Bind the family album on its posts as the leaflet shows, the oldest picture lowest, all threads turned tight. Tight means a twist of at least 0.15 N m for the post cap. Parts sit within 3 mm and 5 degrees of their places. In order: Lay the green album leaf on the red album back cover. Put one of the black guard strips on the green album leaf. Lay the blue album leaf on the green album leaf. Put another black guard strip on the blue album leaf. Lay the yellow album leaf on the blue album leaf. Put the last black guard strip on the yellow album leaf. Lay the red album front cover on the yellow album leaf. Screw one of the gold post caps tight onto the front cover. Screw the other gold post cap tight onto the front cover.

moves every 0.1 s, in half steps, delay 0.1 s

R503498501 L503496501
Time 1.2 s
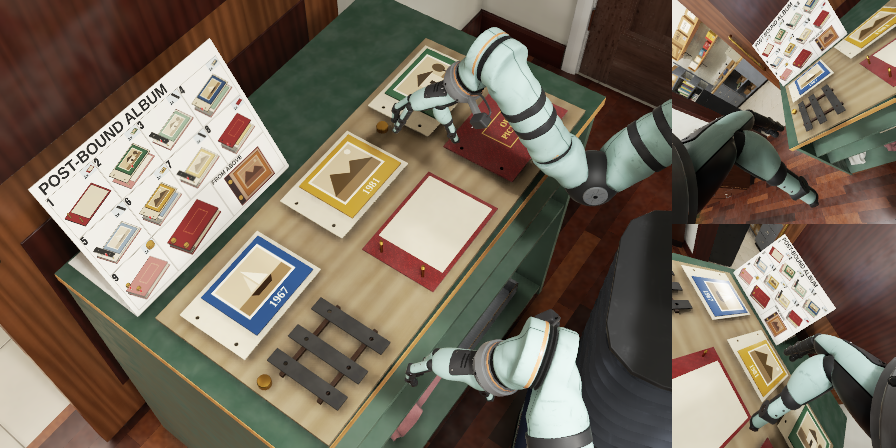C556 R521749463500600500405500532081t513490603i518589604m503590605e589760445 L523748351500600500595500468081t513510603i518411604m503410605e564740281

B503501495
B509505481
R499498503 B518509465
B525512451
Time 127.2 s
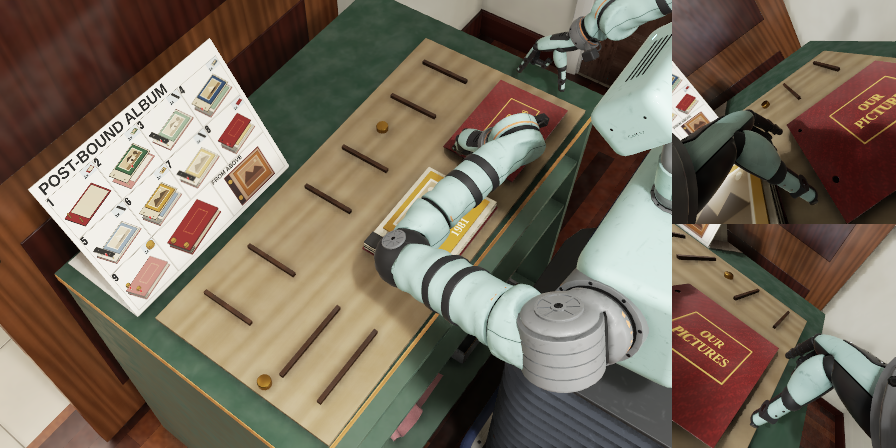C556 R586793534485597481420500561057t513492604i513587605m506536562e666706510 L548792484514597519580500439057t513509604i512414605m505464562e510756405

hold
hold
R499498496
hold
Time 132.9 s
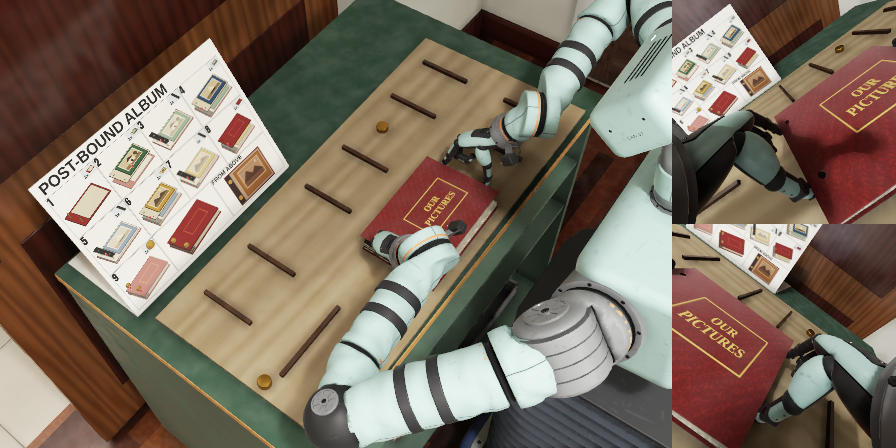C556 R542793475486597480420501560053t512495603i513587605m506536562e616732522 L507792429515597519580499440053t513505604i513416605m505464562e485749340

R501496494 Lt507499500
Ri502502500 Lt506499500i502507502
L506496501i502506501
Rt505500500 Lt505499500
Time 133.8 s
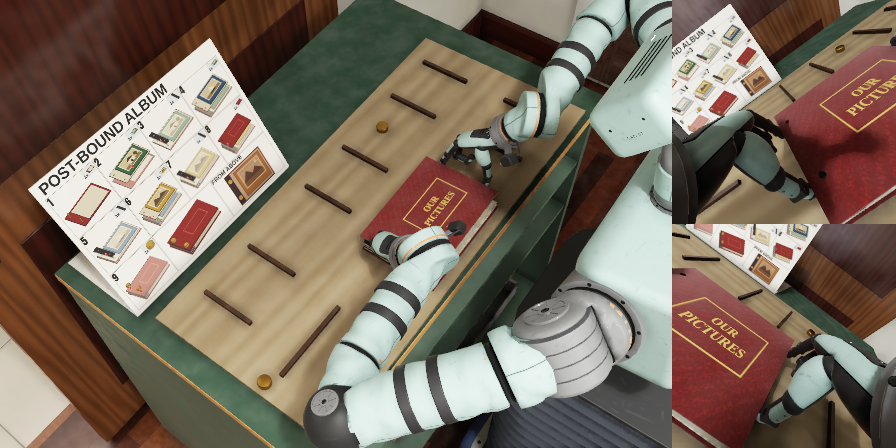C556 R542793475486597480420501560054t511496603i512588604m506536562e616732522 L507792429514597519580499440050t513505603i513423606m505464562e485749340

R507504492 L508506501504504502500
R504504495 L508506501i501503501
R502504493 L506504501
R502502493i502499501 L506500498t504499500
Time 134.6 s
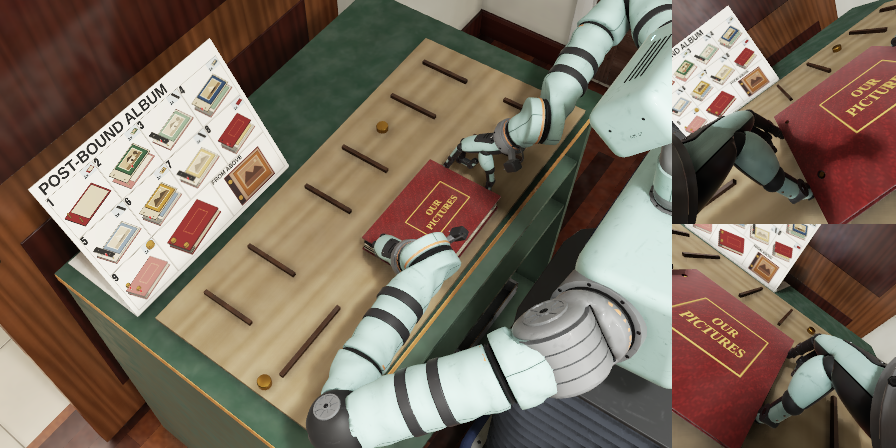C556 R543795474485597481421499561054t512495603i512587604m506536562e616734522 L508794429514597520579501439049t512505603i513423606m505464562e486751339

R496498501i503498501 L501498504i502501500
R495498496 L500498503
R497498492500500500500 L500498500i503501501
R500498490 L503498498
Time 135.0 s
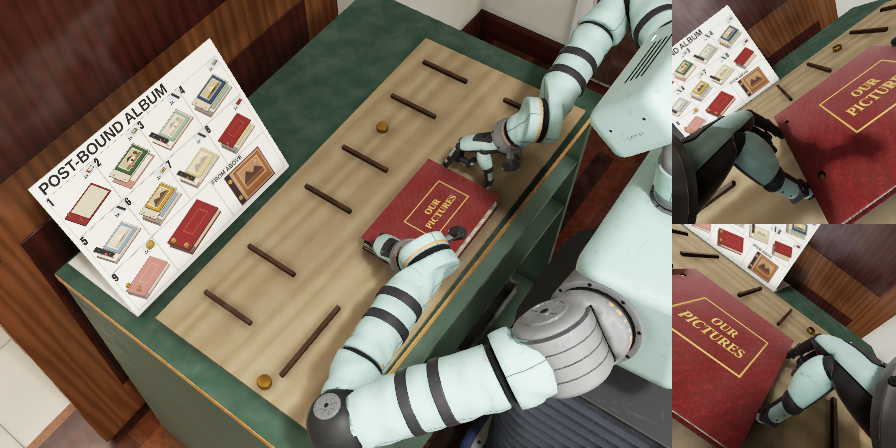C556 R542795475485597481421499561053t512495603i513586605m506536562e616734522 L508795429514597520579501439049t513505603i513423606m505464562e486751339

R503500490 L506500498
R502502493 L507502499
R502502496 L508502501t505500500i502502500
R500500497 L508500504
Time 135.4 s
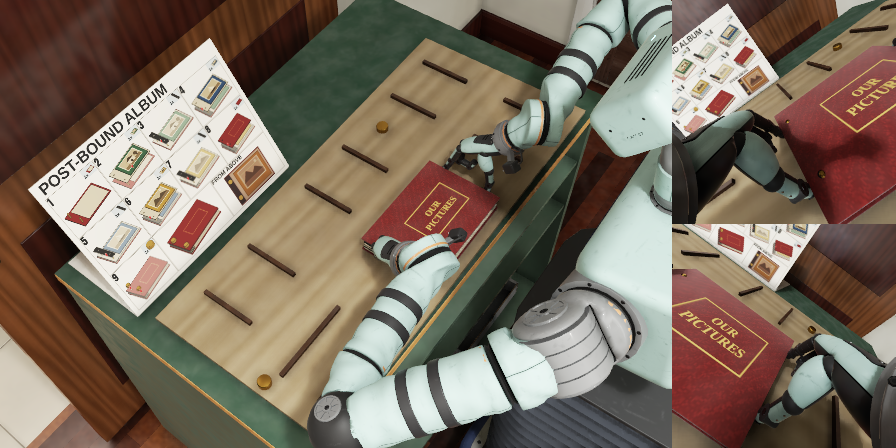C556 R543796474485597481421499561053t512495603i513586605m506536562e616735522 L508796428514597520579501439049t513505603i513422607m505464562e486751338

R500500497 L506498505i502501500e497498510
R499500498 L504498505
R498498497 L502500503
R498498494 L503500500
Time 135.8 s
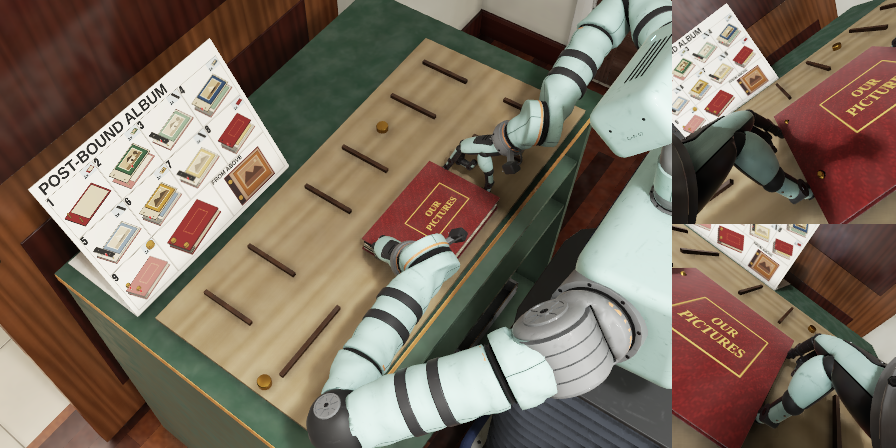C556 R543797475485597482421499561053t512495603i513586605m506536562e617735522 L508796429514597520579501439049t513505603i513422606m505464562e486751339

R498500494
R501502494 L506500501
L506502501
R501498494
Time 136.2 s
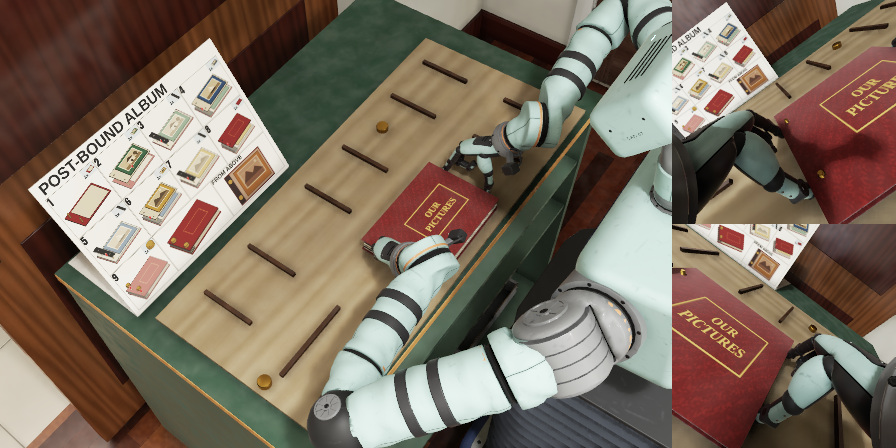C556 R543797474485597482421499561053t512495603i513586605m506536562e616736522 L508797429514597520579501439050t513505603i513422606m505464562e486751339

Li502502500
R501498494500500500500
Ri503500500
hold
Li501502501
hold
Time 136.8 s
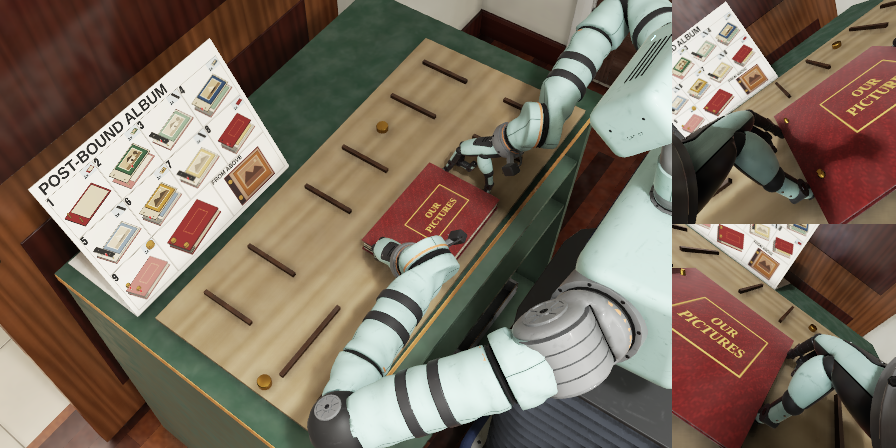C556 R543797474485597482421499561053t512495603i513586605m506536562e616736522 L508797429514597520579501439049t513505603i513423606m505464562e486752339

R500498497 L504498499i501503501
R502498499 L503498498
R506498501 L500498497
R507494502i502502500 L498494494t505499500
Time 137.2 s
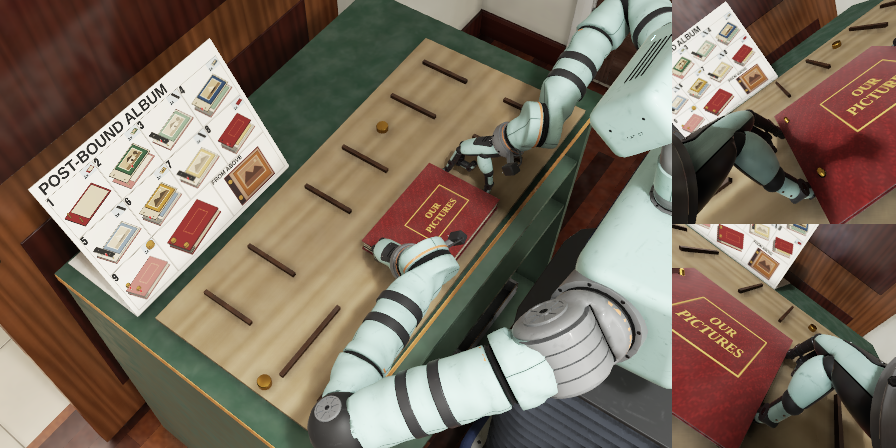C556 R543798475485597482421499561053t513495603i514585605m506536562e617736522 L508797428514597520579501439049t514505603i513423607m505464562e487752338

R509488505i501503499 L495488491
R509478508i500504499 L493478488i500493499
R509466511t499499501i498501499 L492464486t499501501i499489498
R509458515500498500500t497497501 L492458486499498498500t496503501
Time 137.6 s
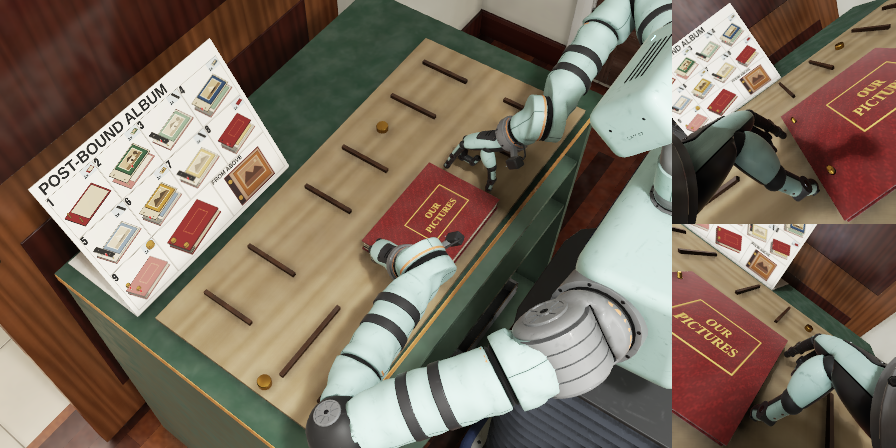C556 R544794476485597482421499561054t516495603i515588605m506536562e619734523 L506794426514597520579501439049t518504603i514421607m505464562e486749336

R511460517499498498500i498499500 L489462483t495504501i499494499
R508470517499498498500t498498500 L488470484
R505482509 L493484491
hold
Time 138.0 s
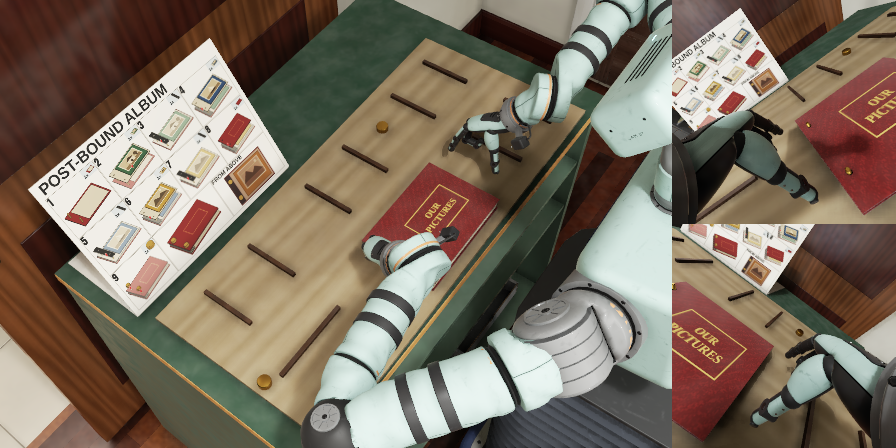C556 R546787480486597481420500560057t513492604i513587604m506536562e624726523 L504787423515597520580500440056t513508604i513415605m505464562e485742332

R502498499 L502496499
hold
L502496499500498500500
hold
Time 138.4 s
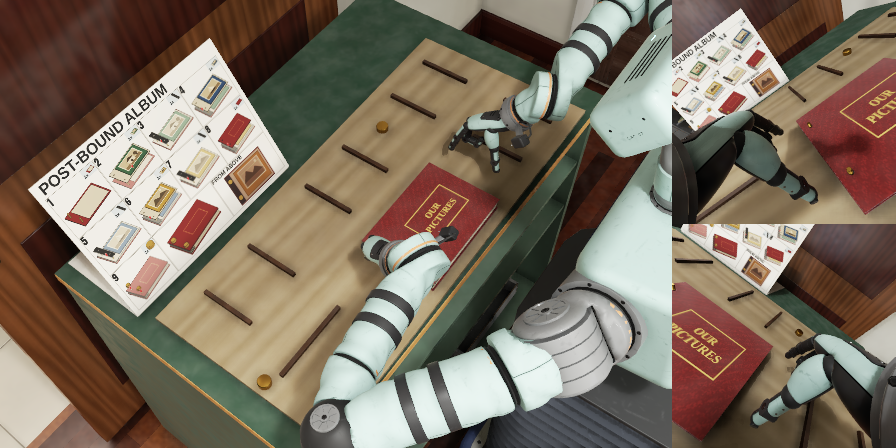C556 R546787480486597481420500560057t513492604i513587605m506536562e625726523 L504787423515597520580500440056t513508604i513415605m505464562e485741332

hold
hold
L502498499
hold
R502498503 L503498500
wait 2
